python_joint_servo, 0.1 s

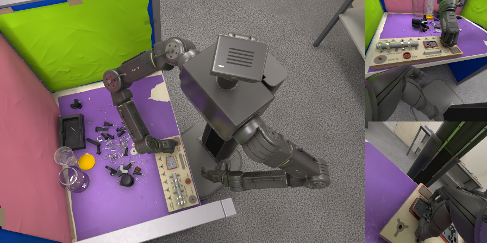R joints 48 33 -101 102 86 -65 -92, 233 -74 24, -1 -1 -100, -92 38 0, 23, tips 13 15 91, 14 63 91, 5 38 54, -8 35 48, -18 35 44. L joints -48 41 -17 126 45 -42 19, 120 127 41, -48 -49 -73, -88 30 38, 81, tips 13 10 103, 18 -89 104, 3 -90 105, -11 -90 102, -24 -88 86. Torso joints 806. Base. Camera 457 249 1385, -25 -26 -93, -79 61 4
right.servo_j([0.839, 0.577, -1.769, 1.776, 1.498, -1.126, -1.614])
right.gripper.move(0.023)
right.move_thumb(0.013, 0.015, 0.091)
right.move_index(0.014, 0.063, 0.091)
right.move_middle(0.005, 0.038, 0.054)
right.move_ring(-0.008, 0.035, 0.048)
right.move_little(-0.018, 0.035, 0.044)
left.servo_j([-0.839, 0.721, -0.301, 2.201, 0.788, -0.738, 0.333])
left.gripper.move(0.081)
left.move_thumb(0.013, 0.010, 0.103)
left.move_index(0.018, -0.089, 0.104)
left.move_middle(0.003, -0.090, 0.105)
left.move_ring(-0.011, -0.090, 0.102)
left.move_little(-0.024, -0.088, 0.086)
torso.move(0.806)
base.move(0.000, 0.000, 0.000)

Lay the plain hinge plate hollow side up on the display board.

right.servo_j([0.839, 0.577, -1.769, 1.774, 1.498, -1.126, -1.615])
right.gripper.move(0.008)
right.move_thumb(0.013, 0.017, 0.091)
right.move_index(0.014, 0.060, 0.091)
right.move_middle(0.005, 0.037, 0.054)
right.move_ring(-0.009, 0.035, 0.049)
